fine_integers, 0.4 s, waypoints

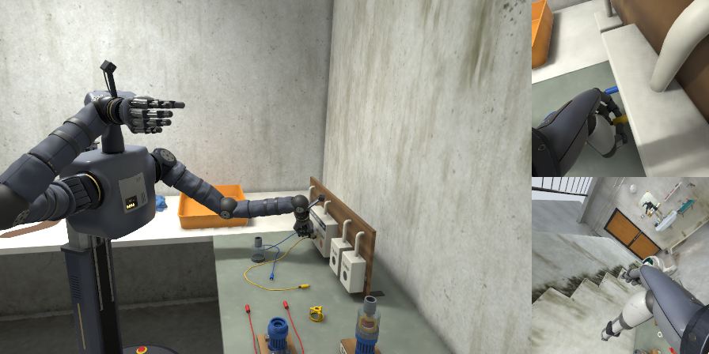R 479 -275 685, 94 33 1, 33 -94 2, 96, tips 15 -12 123, 21 106 124, 4 106 125, -13 107 122, -28 104 102. L 658 483 65, 46 2 -89, 53 -81 26, 2, tips 16 -35 106, 18 -58 109, 6 -45 63, -10 -43 56, -22 -42 51. Base. Camera 926 -943 748, -32 91 -27, 94 33 2
47925,-27458,68495,-20271,-3642,-20599,9600,1494,-1202,12307,2112,10564,12424,394,10633,12532,-1255,10668,12163,-2814,10436,10223,65812,48252,6462,27868,9198,6873,154,1554,-3480,10556,1836,-5783,10868,628,-4485,6261,-1045,-4314,5603,-2179,-4150,5062,0,0,0

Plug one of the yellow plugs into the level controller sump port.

47855,-27517,68489,-20261,-3645,-20600,9600,1492,-1200,12307,2112,10562,12425,393,10631,12533,-1256,10666,12164,-2814,10435,10224,65714,48138,6408,27886,9185,6860,834,1534,-3049,10572,1921,-6262,10827,628,-4487,6300,-988,-4217,5610,-2067,-3978,5224,-11,1,2
